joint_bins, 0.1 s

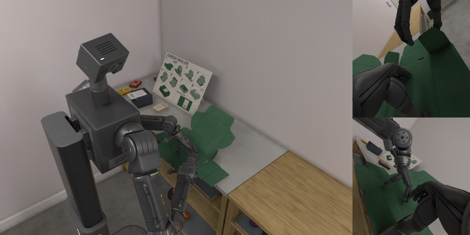R joints -15 39 -25 125 26 -27 4, 389 -101 65, 35 33 -88, 71 51 48, 57, tips 12 4 104, 18 74 106, 3 74 105, -10 75 102, -23 75 92. L joints 27 22 -53 98 40 -58 -10, 449 -8 13, 2 -2 -100, -50 87 -3, 81, tips 13 8 102, 18 -89 104, 4 -90 105, -11 -90 102, -24 -88 86. Torso joints 833. Base. Camera -255 -822 1053, 49 64 -59, 79 -61 0

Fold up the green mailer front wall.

133 123 122 124 131 124 121 172 128 128 128 128 128 128 128 128 128 128 128 128 128 128 128 128 128 128 128 128 128 128 255 128 128 128 128 128 128 128 128 128 128 128 128 128 128 128 128 128 128 128
